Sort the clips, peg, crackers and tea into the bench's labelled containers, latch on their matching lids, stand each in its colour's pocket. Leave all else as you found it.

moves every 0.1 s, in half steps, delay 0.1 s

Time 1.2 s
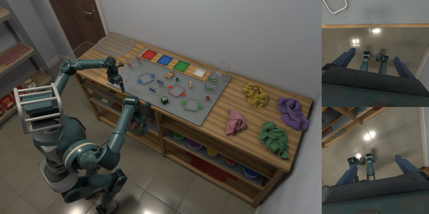C551 R446766428500600501569501427110e426714355 L403776515500600500568500427110e329733526

hold
R500496500 L500496500
R500488500e500488500 L500488500e500488500
R500474500e500474500 L500474500e500474500
R500462500e500462500 L500462500e500462500
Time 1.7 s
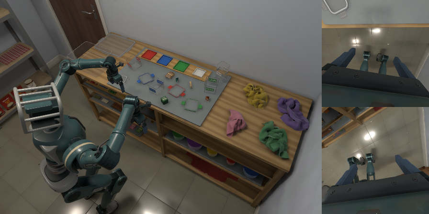C551 R446764428500600501569501427110e425713355 L403774515500600500568500427110e329732526

R500454500e499456501 L500454500e501456499
R500448500e497454500 L500446500e501454499
R500452500e500456500 L500452500e501456499
R500456500e500458500 L500458500e500456500
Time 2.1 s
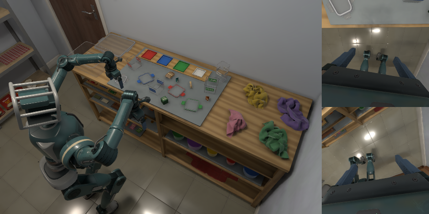C551 R446753427500600501569501427110e425704355 L403763515500600500568500427110e329723526

R500460500e500458500 L500460500e500458500
R500458500e500458500 L500458500e500458500
R500456500e500458500 L500458500e500458500
R500460500e500458500 L500460500e500458500
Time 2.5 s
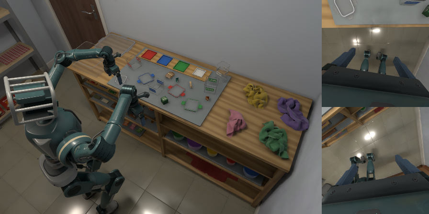C551 R446744427500600501569501427110e425695355 L403755515500600500568500427110e329714526

R500462500e500458500 L500460500e500460500
R500460500e500460500 L500460500e500460500
R500460500e500460500 L500462500e500460500
R500460500e500460500 L500460500e500460500
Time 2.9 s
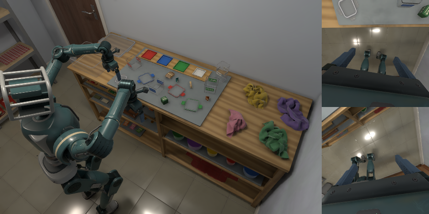C551 R446736427500600501569501427110e425686355 L403746515500600500568500427110e329705526

R500460500e500460500 L500458500e500460500
R500460500e500460500 L500460500e500460500
R500464500e503460500 L500464500e500460500
R500470500e504460498 L500472500e499462504
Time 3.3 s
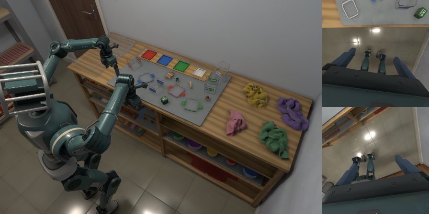C551 R446727427500600501569501427110e425678355 L403738515500600500568500427110e329697526

R500482500e503474500 L500482500e499476504
hold
hold
hold
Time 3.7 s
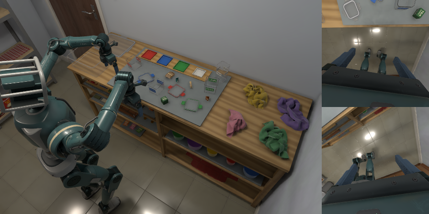C551 R446724428500600501569501427110e426672355 L403735515500600500568500427110e329692526

hold
hold
B501499500
B506497498
B514493494
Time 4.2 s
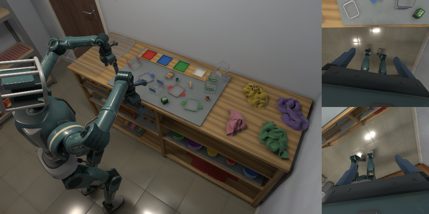C551 R446724428500600501569501427110e426672355 L403734515500600500568500427110e329692526

B523488491
B531483488
B538479485
B545476483
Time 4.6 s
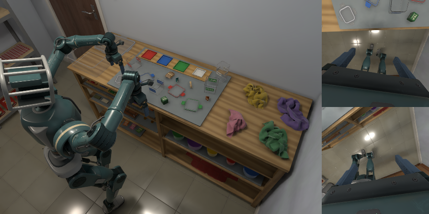C551 R456724427500600501567501426110e434672355 L415734516500600500566500425110e341692529

B550473481
B555470479
B558467477
B561466476
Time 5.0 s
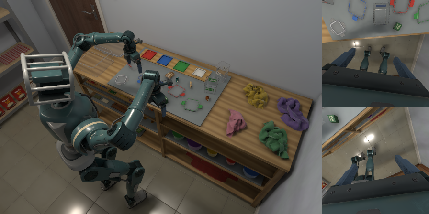C551 R479724426500600501563501422110e453672355 L443734517500600500562500422110e370692534

B562466475
B562466476
B561466476
B558467477
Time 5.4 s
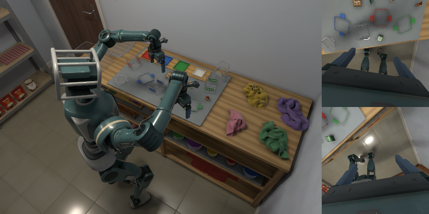C551 R509724422500600501557501418110e478672353 L479734515500600500556500417110e408692537

B555469478
B551472480
B546476482
B539479485
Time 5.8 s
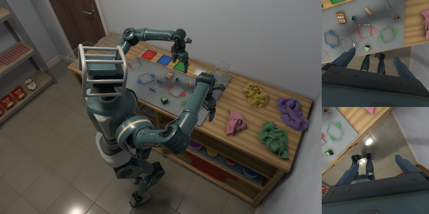C551 R536724416500600501551501414110e500672350 L512734511500600500551500414110e442692538

B532483488
B525487490
B517491493
B508495497
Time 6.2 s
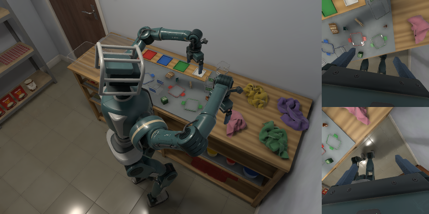C551 R551724412500600501548501412110e513672347 L532734508500600500548500412110e463692537

hold
hold
hold
hold
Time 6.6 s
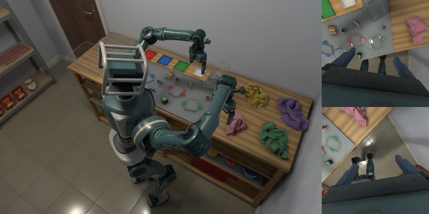C551 R553724411500600501547501412110e515672347 L534734507500600500547500412110e466692537

hold
hold
L506520500500496500460
L514542502500492500460
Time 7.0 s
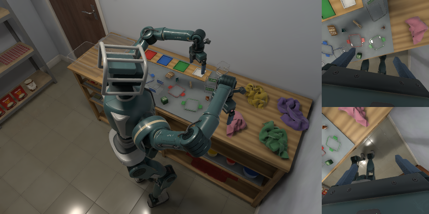C551 R553724411500600501547501412110e515672347 L534734507500600500547500412110e466692537

L523568502500488500460
L528582502500484500460
L533592500500480500460
L534594501500480500460
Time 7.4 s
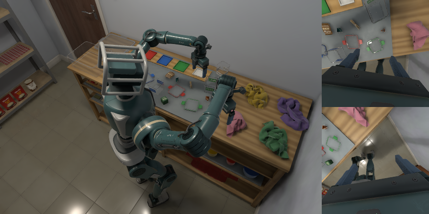C551 R553724411500600501547501412110e515672347 L538747508500600500554500416082e469697537

L533596500500480500500
L534596501501480499500e528540485
L534596501501480499500
L534594501500480500500
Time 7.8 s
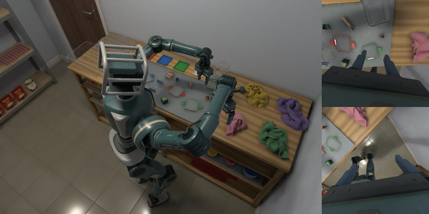C551 R553724411500600501547501412110e515672347 L545767508500600500566500425046e475707535

L531590499499482499500
L527582500500484497500
L521562501501488499500
L513544501500492500500
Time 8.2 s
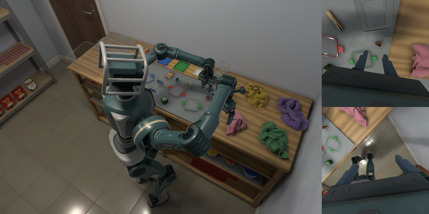C551 R553724411500600501547501412110e515672347 L552786508500600500576500435042e481717530

L506522500500496500500
hold
hold
hold
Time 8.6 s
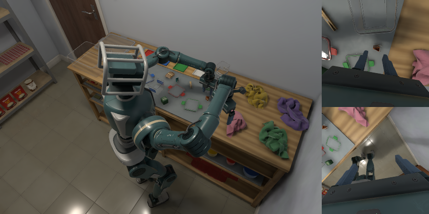C551 R553724411500600501547501412110e515672347 L554792508500600500578500438042e483721528

hold
L504518501500498500497
L506538503500496500500
L504548501
L503546500500498500497
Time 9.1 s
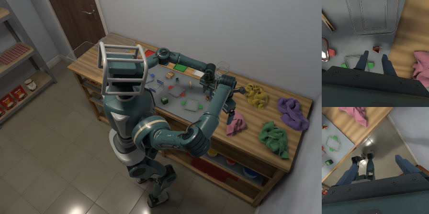C551 R553724411500600501547501412110e515672347 L554796508500600500579500439039e484723527

L501538501
L500530500501500499497
L500516500
hold
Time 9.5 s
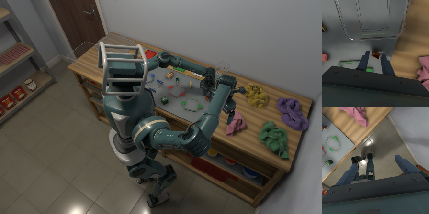C551 R553724411500600501547501412110e515672347 L555804508500600500580500440033e484728525

hold
L500500500500500500497
hold
L500500500500500500497
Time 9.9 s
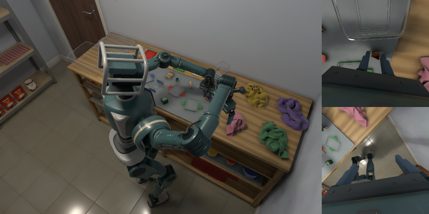C551 R553724411500600501547501412110e515672347 L555805508500600500580500439030e484729525

hold
L500500500500500500497
hold
L500500500500500500497
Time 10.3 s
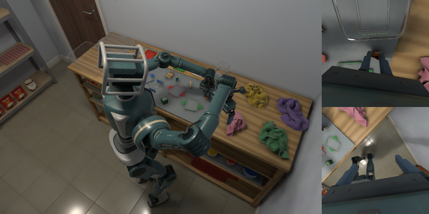C551 R553724411500600501547501412110e515672347 L555805508500600500580500439024e484729525

hold
hold
L500500500500500500497
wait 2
L493482505500496500500
L486466512500490500500
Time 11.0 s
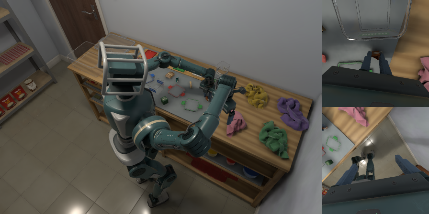C551 R553724411500600501547501412110e515672347 L555805508500600500580500439023e484729525

L467462527499478499500
L449472538497468500500
L440478548499462501500
L440482548500460500500e447466555
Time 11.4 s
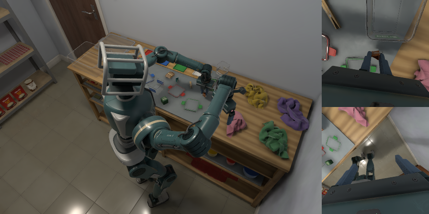C551 R553724411500600501547501412110e515672347 L548798513501600500587499452023e478723534

L438484546500460500500
L438484546499462501500
L437486548499462501500
L438486546500460500500
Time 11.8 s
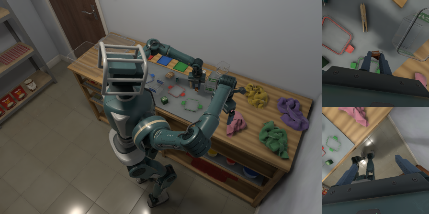C551 R553724411500600501547501412110e515672347 L536795523501600500598499479023e467717546

L438486546500460500500
L440486548499462501500
L440488548500462503500
L438488546501462501500
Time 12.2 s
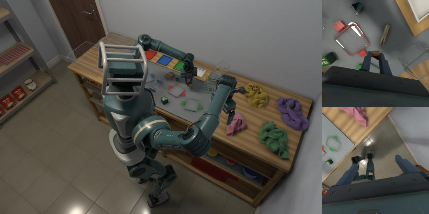C551 R553724411500600501547501412110e515672347 L523792534501600500600499507023e453714554

L438488546500462500500
L438488546500460500500e433490520
L440490548499460501500e437492515
L440490548499462501500
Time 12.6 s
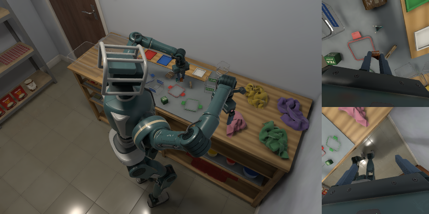C551 R553724411500600501547501412110e515672347 L510789544501600500593499535023e439712560

L438490546500462500500
L438488546500462500500
L438490546500462500500
L440490548501460501500
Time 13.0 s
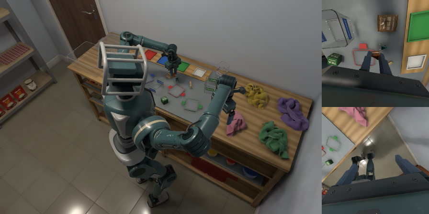C551 R553724411500600501547501412110e515672347 L497787554501600500580499560023e424713562

L438492546500460503500
L438490546499462501500
L438490546500462500500
L440490548500462500500
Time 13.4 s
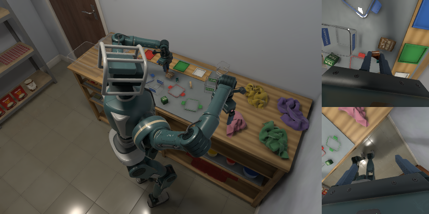C551 R553724411500600501547501412110e515672347 L484785564500600500559500581023e410715563

L440492548500462500500
L440492548500460500500
L438492546500460500500
L438492546501462501500
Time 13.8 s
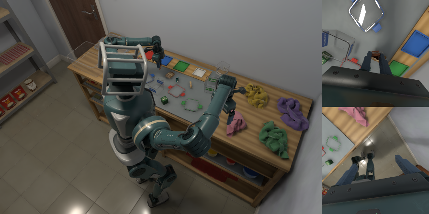C551 R553724411500600501547501412110e515672347 L471783575501600500534500594023e397720561

L440492548501462501500
L440492548499460501500
L440494548499460501500
L438494546500462500500
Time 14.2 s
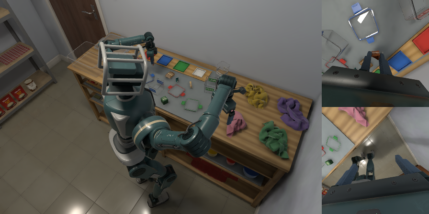C551 R553724411500600501547501412110e515672347 L458781585500600500505500600023e388724558

L438494546500462500500
L440494548500462500500
L440496548501462501500
L438496546501460501500
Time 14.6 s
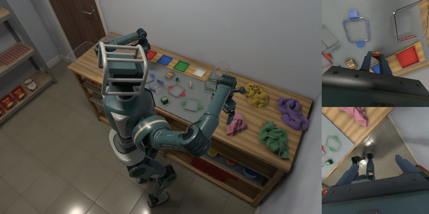C551 R553724411500600501547501412110e515672347 L446780595501600499477501597023e381727555

Re501500501 L438496546499460501500e488514492
L440498548500462500500
L444500546500464500500
L445504542501464501500
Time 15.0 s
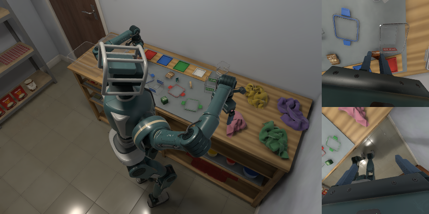C551 R553724411500600501547501412110e515672347 L433779605501600500450501587023e378729553

L457506532501472501500
L471508522501482501500
L486506512500492500500
L496502504
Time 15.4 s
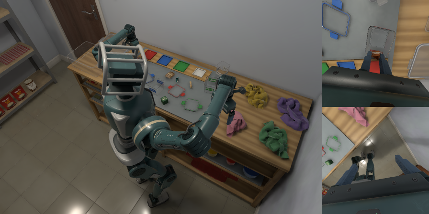C551 R553724411500600501547501412110e515673347 L423780613500600500434500575023e378729552

hold
hold
L496522499501498501500
L493546499
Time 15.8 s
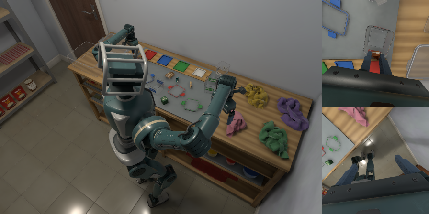C551 R553724411500600501547501412110e515673347 L423780613501600500433500574023e378729552

L492564500
L496570502
L500568500
L500560500500500500500
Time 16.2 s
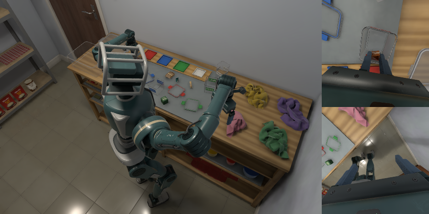C551 R553724411500600501547501412110e515672347 L422792613500600500432500573023e377729552

L500546500
L500534500500500500512
L500518500500500500500
hold
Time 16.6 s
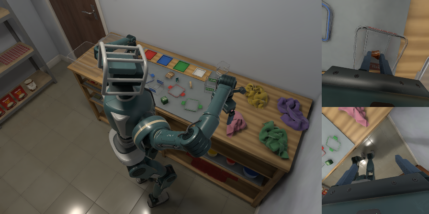C551 R553724411500600501547501412110e515672347 L422803613500600500432500573029e380728554

hold
hold
hold
L500476500
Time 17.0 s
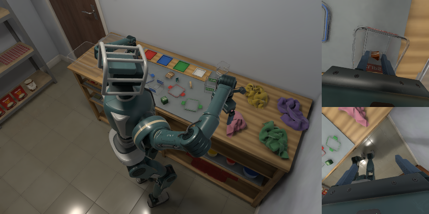C551 R553724411500600501547501412110e515672347 L421804613500600500432500573035e380728554

L500450500
L506426497500502500500
L515420489500508500507
L540438474500520500500
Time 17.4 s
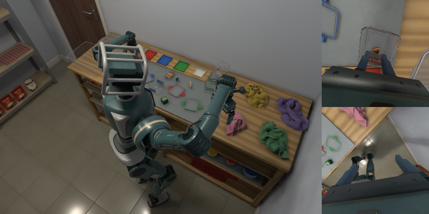C551 R553724411500600501547501412110e515672347 L422792613500600500433500574035e378729553

L563464461499532501500
L577482454499538501500
L579488450500538500500
L579490450500538500500
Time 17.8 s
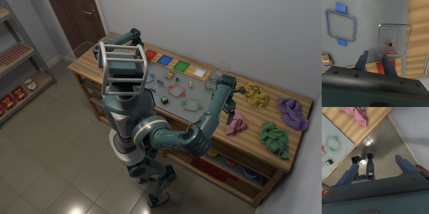C551 R553724411500600501547501412110e515672347 L435785604499600500452499587042e379728553

L577492451500538500500
L577496451499538499500
L576498453499538499500
L576498453500538500500
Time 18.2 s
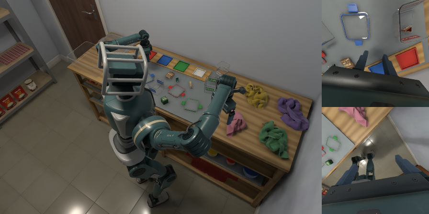C551 R553724411500600501547501412110e515672347 L452783594500600500478500597042e385725556

L577498451500538500500
L577498451499538499500
L576500453499538499500e554476515
L577502451500538500500
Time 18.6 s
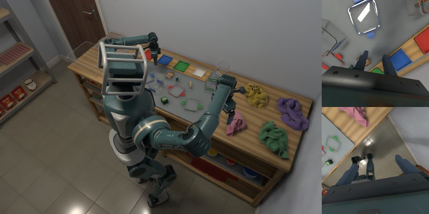C551 R553724411500600501547501412110e515672347 L468783583500600500506500600042e395722560

L577502451500538500500
L576508450500538500500
L576508453500538500500
L576510453500538500500
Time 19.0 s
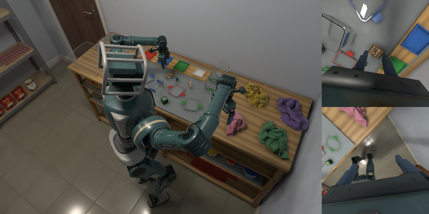C551 R553724411500600501547501412110e515672347 L484784572499600501533500594042e408717563

L576514453499538499500
L575520454499536499500
L568524459500534500500
L550530470500526500500e555500493
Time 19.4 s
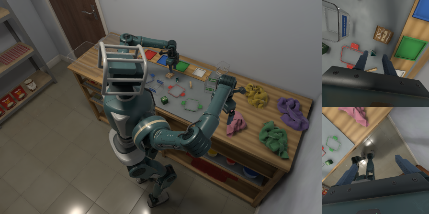C551 R553724411500600501547501412110e515672347 L500788562499600500558500582042e424716563

L529530480500516500500
L512520492
L504508498
hold
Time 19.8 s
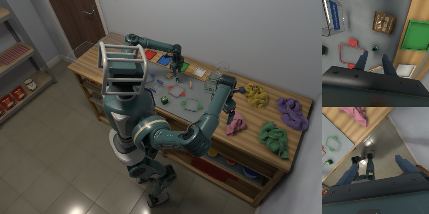C551 R553724411500600501547501412110e515672347 L505793559499600500566500575042e433717562

hold
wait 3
L497500500
hold
hold
